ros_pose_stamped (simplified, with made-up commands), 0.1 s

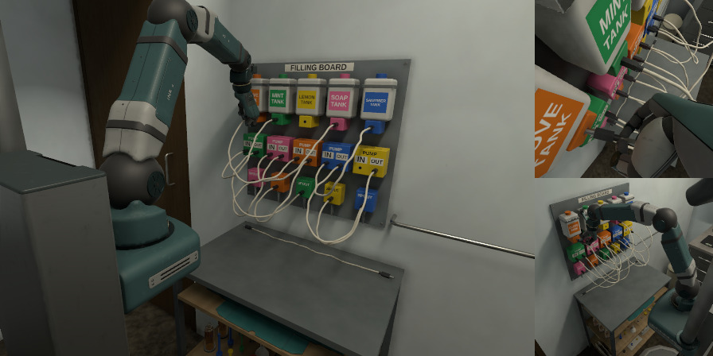R 654 180 480, 41 64 -65, 0 -71 -70, 0, tips 18 37 106, 19 53 108, 6 45 62. Base. Camera -251 -489 591, 82 50 -28, 53 -85 3
pose: {position: {x: 0.6545, y: 0.1802, z: 0.4795}, orientation: {x: -0.905, y: 0.079, z: -0.191, w: 0.372}}
gripper: {position: 0.0000}
thumb: {thumb_x: 0.0176, thumb_y: 0.0368, thumb_z: 0.1063}
index: {index_x: 0.0189, index_y: 0.0530, index_z: 0.1081}
middle: {middle_x: 0.0065, middle_y: 0.0452, middle_z: 0.0625}
base: {forward: 0.0000, left: 0.0000, turn_left: 0.000}

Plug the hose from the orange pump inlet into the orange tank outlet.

pose: {position: {x: 0.6566, y: 0.1805, z: 0.4797}, orientation: {x: -0.905, y: 0.079, z: -0.191, w: 0.373}}
thumb: {thumb_x: 0.0180, thumb_y: 0.0440, thumb_z: 0.1029}
index: {index_x: 0.0201, index_y: 0.0459, index_z: 0.1042}
middle: {middle_x: 0.0064, middle_y: 0.0452, middle_z: 0.0624}
base: {forward: -0.0001, left: 0.0000, turn_left: 0.001}
